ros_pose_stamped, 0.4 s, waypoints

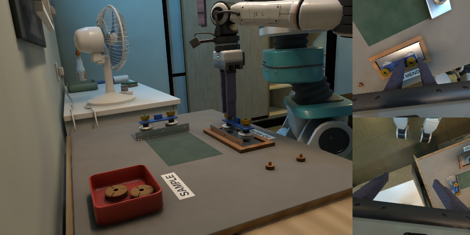R 372 8 353, 0 0 -100, 0 100 0, 128. L 287 392 86, 0 0 -100, 25 -97 0, 36. Base. Camera 295 1189 273, 17 -95 -24, -98 -16 -8
right_pose: {position: {x: 0.3724, y: 0.0077, z: 0.3533}, orientation: {x: 0.000, y: 1.000, z: 0.000, w: 0.000}}
right_gripper: {position: 0.1280}
left_pose: {position: {x: 0.2866, y: 0.3915, z: 0.0858}, orientation: {x: 0.992, y: 0.129, z: -0.002, w: 0.000}}
left_gripper: {position: 0.0364}
base: {forward: 0.0000, left: 0.0000, turn_left: 0.000}

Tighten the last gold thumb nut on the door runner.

right_pose: {position: {x: 0.3724, y: 0.0077, z: 0.3533}, orientation: {x: 0.000, y: 1.000, z: 0.001, w: 0.000}}
left_pose: {position: {x: 0.2866, y: 0.3915, z: 0.0918}, orientation: {x: 0.992, y: 0.130, z: -0.002, w: 0.000}}
left_gripper: {position: 0.0324}
base: {forward: -0.0001, left: 0.0000, turn_left: 0.000}
